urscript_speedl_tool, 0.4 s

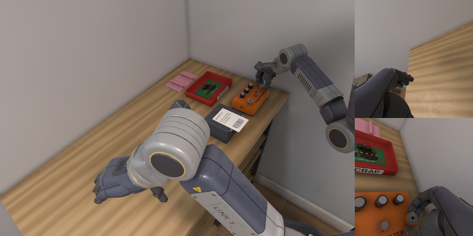R 323 624 783, 1 100 -1, -17 1 99, 25, tips 15 27 124, 24 67 125, 6 67 125, -10 40 60, -22 40 52. L -122 420 212, 0 100 0, 96 0 -27, 96, tips 15 12 123, 21 -106 124, 4 -106 125, -13 -107 122, -28 -104 102. Base. Camera 697, -6 71 70, 100 9 0

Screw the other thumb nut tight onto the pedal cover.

speedl(in_tool([-0.004, -0.002, 0.001, 0.02, 0.00, -1.64]), a=5) # right
rq_move(189) # right
set_thumb([0.000, 0.000, 0.000]) # right
set_index([0.000, 0.000, 0.000]) # right
set_middle([0.000, 0.000, 0.000]) # right
set_ring([0.000, 0.000, 0.006]) # right
set_little([-0.001, 0.003, 0.009]) # right
speedl(in_tool([0.000, 0.000, 0.000, 0.00, 0.00, 0.00]), a=5) # left
rq_move(0) # left
set_thumb([0.000, 0.000, 0.000]) # left
set_index([0.000, 0.000, 0.000]) # left
set_middle([0.000, 0.000, 0.000]) # left
set_ring([0.000, 0.000, 0.000]) # left
set_little([0.000, 0.000, 0.000]) # left
set_base([0.000, 0.000, 0.000])
